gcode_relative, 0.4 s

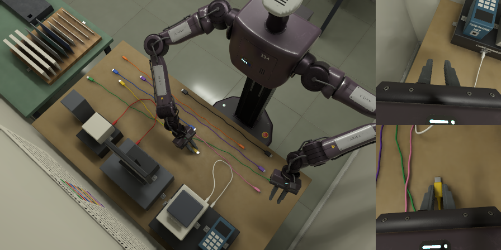R 473 -33 16, -1 64 -77, 100 1 0, 15. L 471 393 222, 63 16 -76, 26 -97 1, 23. Base. Camera 807 233 1475, -27 -24 -93, -64 77 -1

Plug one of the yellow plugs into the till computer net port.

T1 G91 G1 X23.0 Y-15.1 Z38.3 A0.0 B-0.3 C-12.2 S0.0
T2 G91 G1 X0.3 Y0.2 Z-0.2
